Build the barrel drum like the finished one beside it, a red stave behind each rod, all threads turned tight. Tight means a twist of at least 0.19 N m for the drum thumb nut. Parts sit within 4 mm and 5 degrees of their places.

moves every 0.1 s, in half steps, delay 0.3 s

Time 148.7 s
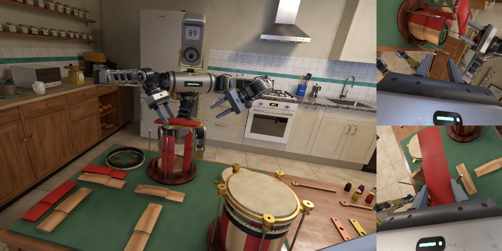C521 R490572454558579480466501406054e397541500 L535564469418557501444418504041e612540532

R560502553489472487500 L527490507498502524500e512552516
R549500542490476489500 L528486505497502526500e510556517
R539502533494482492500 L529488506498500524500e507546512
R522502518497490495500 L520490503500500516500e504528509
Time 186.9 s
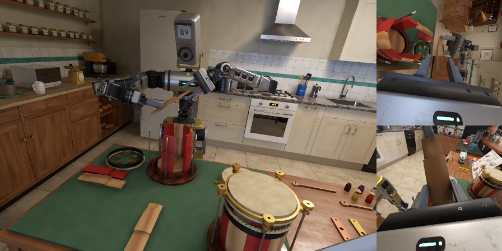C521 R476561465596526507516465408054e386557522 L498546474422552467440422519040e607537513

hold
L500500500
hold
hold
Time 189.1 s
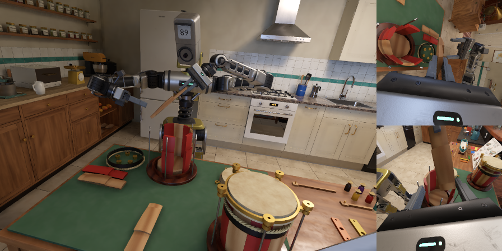C521 R455562460591542506518474405075e384553524 L493543466433567470427434517012e594527506

R425590440515520558500 L485522477507502475500
R429594440514520556496 L481534478509502467500
R435600441512522555500 L478552482512504462500
R438602444508524554500 L478564488513506460500
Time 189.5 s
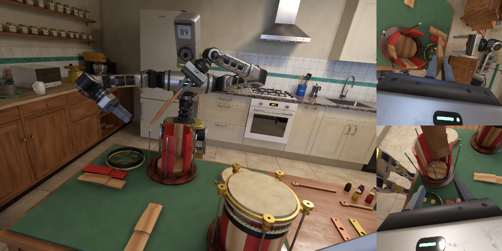C521 R438579448568573504513494401072e390549515 L490545461444578473417446515012e583523502

R442604447506524555500 L478568496512506462500
R448598453502522552500 L478568506511506466500
R458588462502520546500e547512463 L474570514513506468500
R468572473500518537500 L470568519512506470500
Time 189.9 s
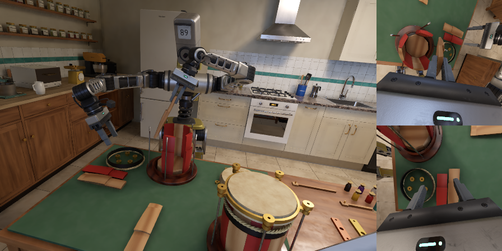C521 R424599436535594503497504400068e399550505 L486557457467593484406469514012e564522498

R478554482499512527500 L470562521512506472500
R488548493498506516500 L474552520510506478500
R497552497 L478540519509506484500
R501546498499502502500 L486524513505504489500
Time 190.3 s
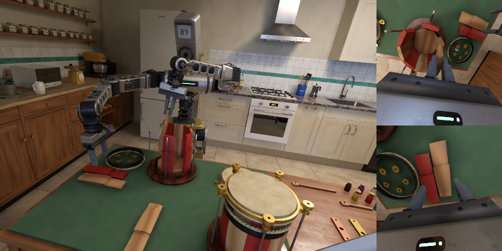C521 R416616429505600501482502402068e408553499 L480571460489599494402490517012e547526498

R502524499 L492510506
hold
hold
hold
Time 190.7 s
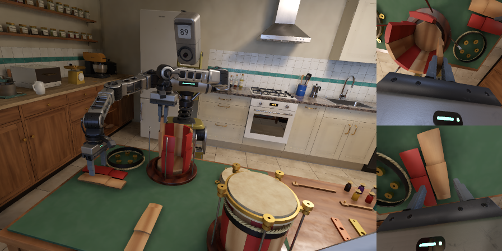C521 R415626428500600500479500402068e410557498 L476579463500600500402500520012e539529499

L500500500
hold
R498510499
R499530498
R501542498
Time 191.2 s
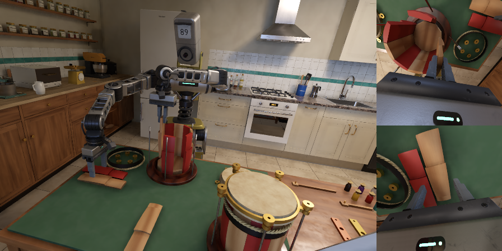C521 R415626428500600500479500402068e410557499 L476579464500600500402500520012e539529499

R501536498
R498524499
R500520500
R500514500
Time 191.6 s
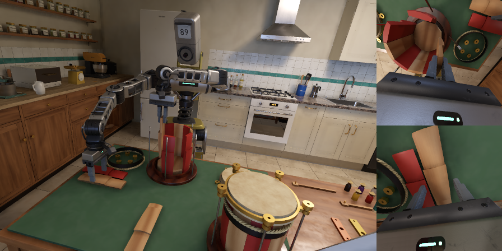C521 R415633428500600500479500402068e413561498 L476579464500600500402500520012e539529499

hold
R501508502
R502508509
R504508516
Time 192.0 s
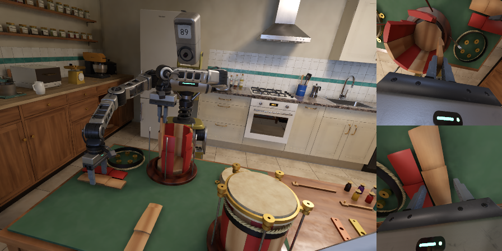C521 R415635428500600500479500402068e414562497 L476579464500600500402500520012e539529499

R505508520
R502500515
R501490513
R499480498
